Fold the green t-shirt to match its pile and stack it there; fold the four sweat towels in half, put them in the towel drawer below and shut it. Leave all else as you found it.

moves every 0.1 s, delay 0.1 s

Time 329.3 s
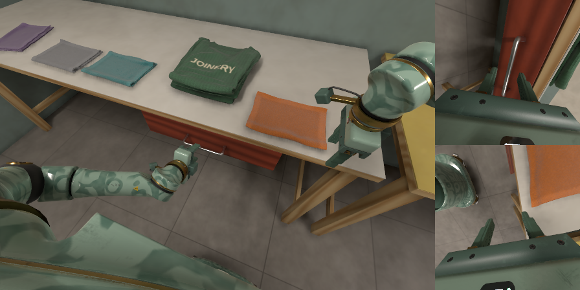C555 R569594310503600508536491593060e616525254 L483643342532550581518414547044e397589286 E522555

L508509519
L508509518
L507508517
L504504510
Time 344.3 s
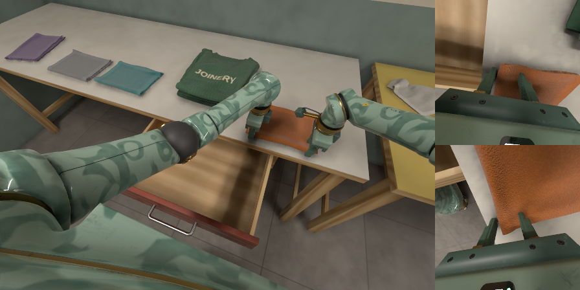C555 R581636341503600508537491592046e597554272 L535636359503600508536491593047e478580307 E522555

hold
L499502499499500500500
hold
hold
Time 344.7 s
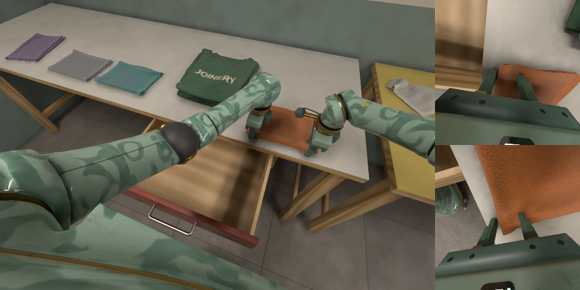C555 R581636341503600509537491592046e597554272 L535636359503600509536490593044e478581307 E522555

R500502499500500500497 L500502499499500500497
hold
L499502499499500500497
R499501499499499500497
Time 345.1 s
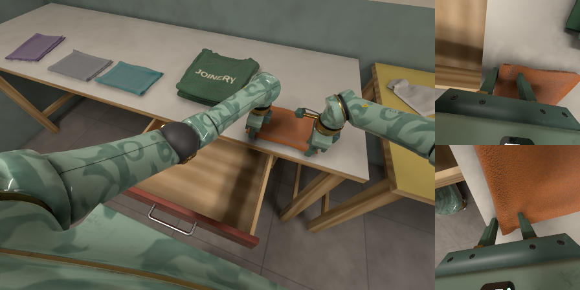C555 R581636341504599509537490592043e598554272 L535636359503600509536490593041e478581307 E522555

L499502499499500501497
R499502499499500501497
L499502499499500500497
R500502499499500500497
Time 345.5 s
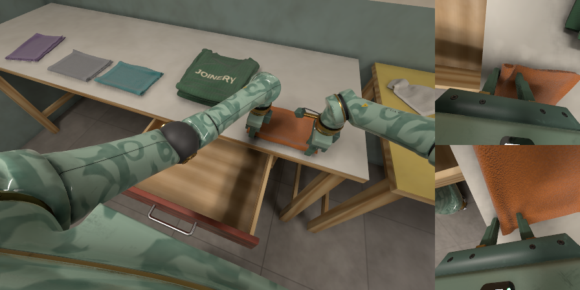C555 R581636341503600509537490592038e597554272 L535636359503600509536490593033e478581307 E522555

L499503498499500500497
R499502498500500500497
L499503499499500501497
R500502499499500501497
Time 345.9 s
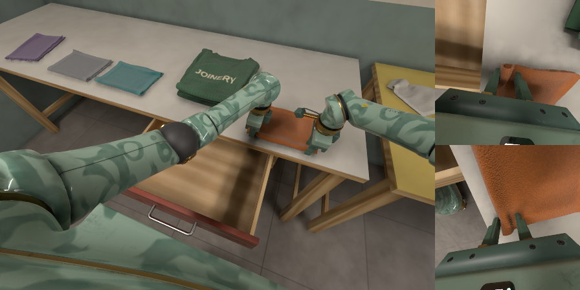C555 R581636341504599510537490592033e598554272 L535636359504599509536490593029e478581307 E522555

R500502499 L499503498499500500497
R500502499499500500497
L499503498499500501497
R500502498499500500497
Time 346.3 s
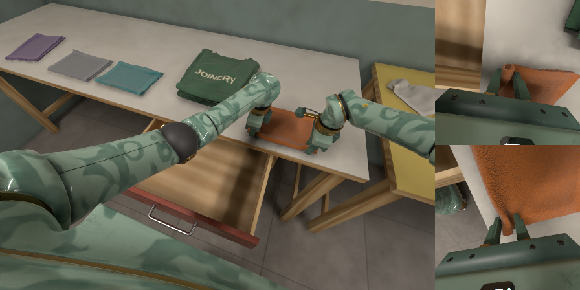C555 R581636341503600509537490592028e598554272 L535636359504599509537490593025e478581307 E522555

L499503499499499500497
R500502499499500500497
L499503498499500500497
R500502499499500500497
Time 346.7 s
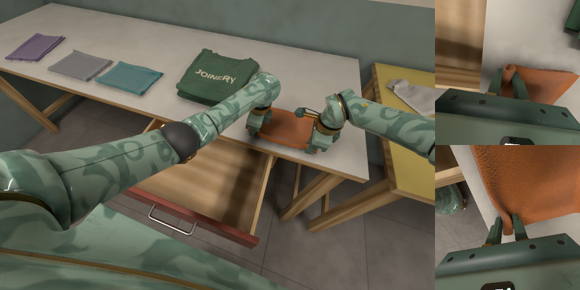C555 R581636341504600509537490592023e597554272 L535636359504599509536490593021e478581307 E522555

L499503499499500501497
R500502498500500500497
L498503499499500500497
R500503499499500500497 L498503498499500500500
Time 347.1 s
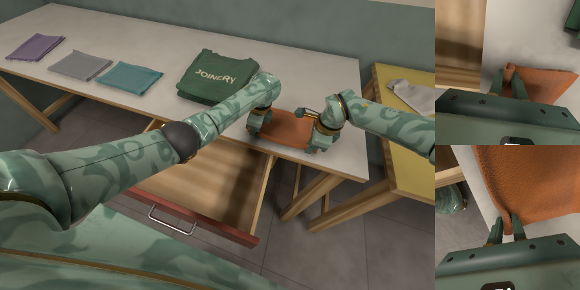C555 R581636341504600509537490592020e598554272 L535636359503599509536490593017e478581307 E522555

L498503498499500501497
L499503499
hold
hold
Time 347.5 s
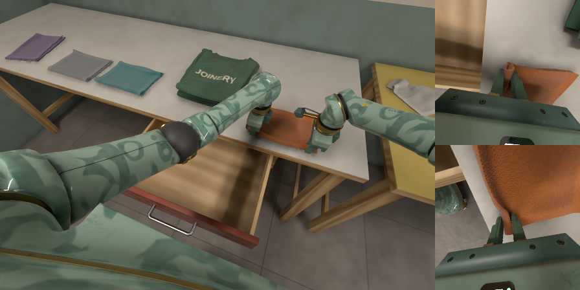C555 R581636341504600509537490592019e597554272 L535636359503600509536490593016e478581307 E522555

R500502499500500501491 L499503499499500500492
R500502499500500501491 L499503499499500500492
R500503500500500500493 L498504499499500500494
R500503500499500500493 L498504499499500501494
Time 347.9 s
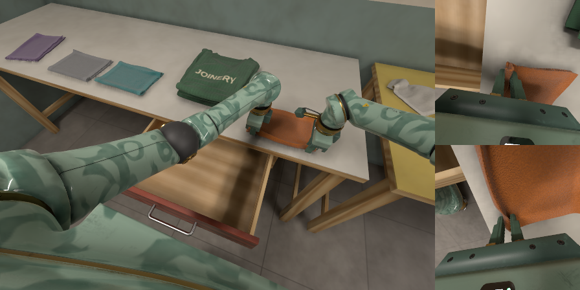C555 R581636341503600509537490592013e598554272 L535636359504600509536490593013e478581307 E522555

R500503499499500500493 L499503499499500501494
R500503499500500500494
R500503499500500500494
R500503499499500500495
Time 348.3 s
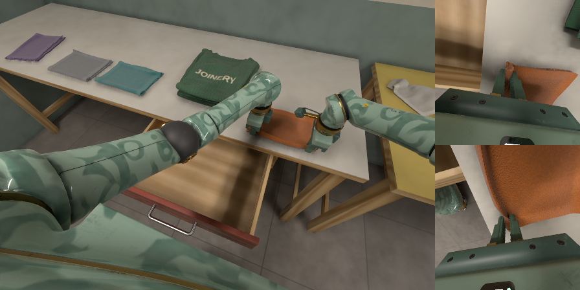C555 R581636341503599509537490592011e598554272 L535636359503600509537491593012e479580307 E522555

hold
hold
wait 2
R501495501 L499496500
R501486502 L500487501
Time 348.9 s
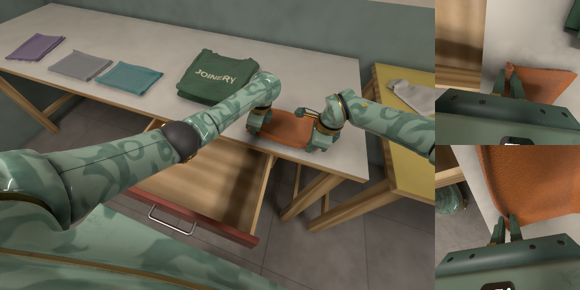C555 R581636341503600509537490592011e597554272 L535636359503600509537491593012e479580307 E522555

R501476503 L500476502
R501468503 L501468502
R501464503 L501464503
R500464503 L500464503
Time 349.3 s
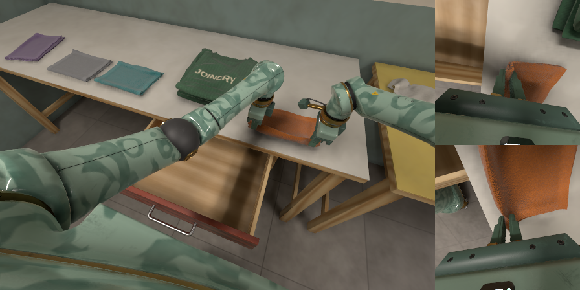C555 R581627342503600509537491592010e599548272 L535627360503600508536491593011e479579308 E522555

R499465503 L500465503
R499466502 L499466502
R498465501 L498465500
R497464499 L497464499
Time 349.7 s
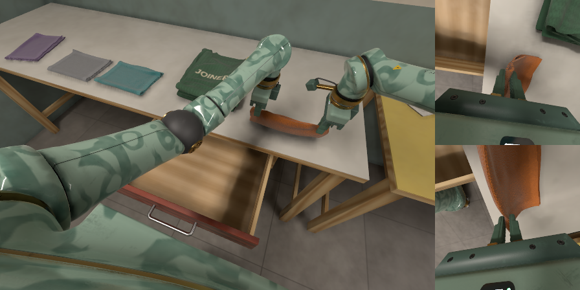C555 R581611343503600509537491592010e601539272 L535612361503600508536491593011e481574309 E522555

R494462496 L495462495e504492502
R492462493 L493461493e497492506
R490468490 L490467492500500500500e481489518
R489475489 L488475490e467486526
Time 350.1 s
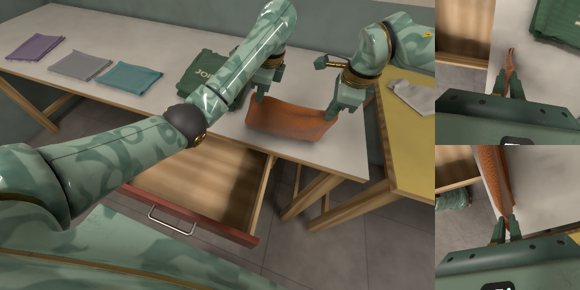C555 R579595342504600509537491592010e602529270 L533595360503600509536491593011e482571311 E522555

R486484487 L485485486499499500500e461487526
R484492483 L483493482e460489521
R480496478 L479497477e457489519
R477497474 L476499473e455487517
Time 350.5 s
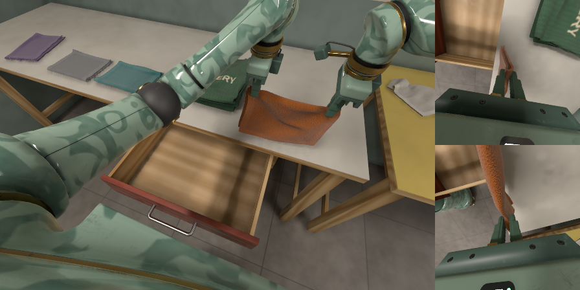C555 R574588337504600509537490592010e604523267 L529587355504599510536489593011e467566321 E522555

R479498476 L477501474e462486513
R484499482 L482501480497500501500e472488508
R491500489 L490501488e485492504
hold
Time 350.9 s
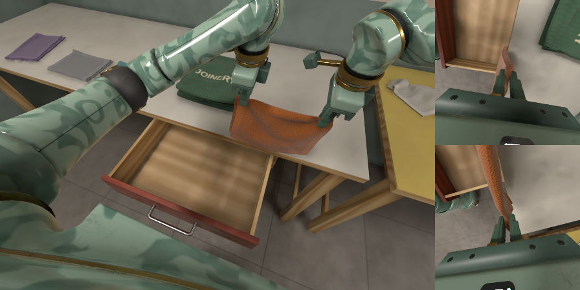C555 R565587327504600509537490592010e607522265 L520587345504599510536489593011e451561326 E522555

hold
hold
L499500499
B500502500
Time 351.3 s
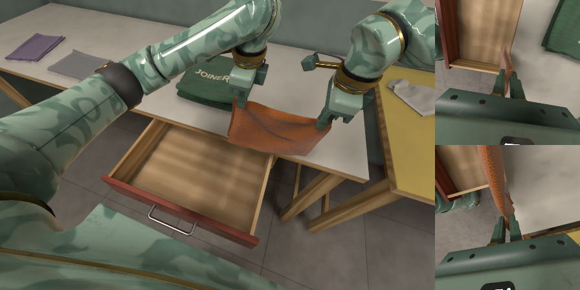C555 R564587326503600509537491592010e607522265 L518587343503600508536492593011e450560327 E522555

B500508500
B500519500
B500531501
B499540501
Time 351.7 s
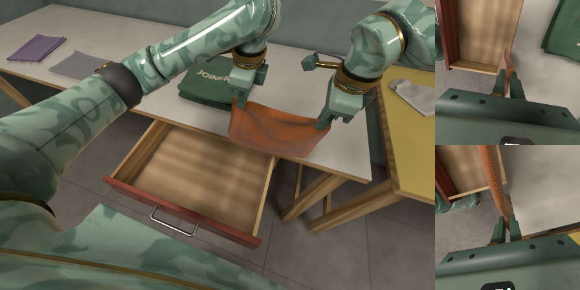C555 R564587326503600509537491592010e605522266 L518587343503600508536492593011e447560327 E522555

B499547501
B499552501
B500555501
B500555501
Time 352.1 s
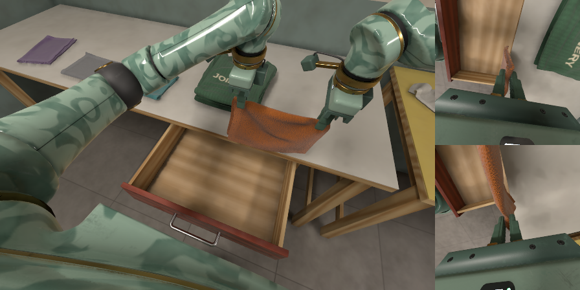C555 R564587326503600509537491592010e607522265 L518587343503600508536491593011e449560327 E522555

B499552501
B499547501
B500540501
R501500499 B500531501
